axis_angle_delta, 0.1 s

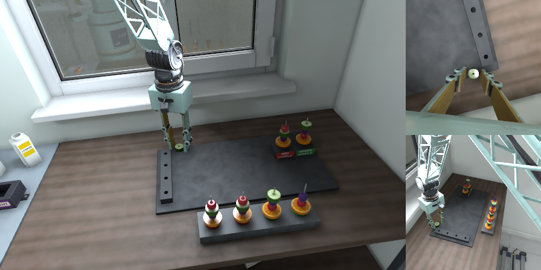R 843 35 39, 0 0 -100, -13 99 0, 46. Base. Camera 218 -412 659, 69 38 -61, 43 -90 -7

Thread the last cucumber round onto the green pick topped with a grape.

position: 0.0 0.0 0.0; rotation: 0.01 -1.00 -0.02 0.1; gripper: 2.6
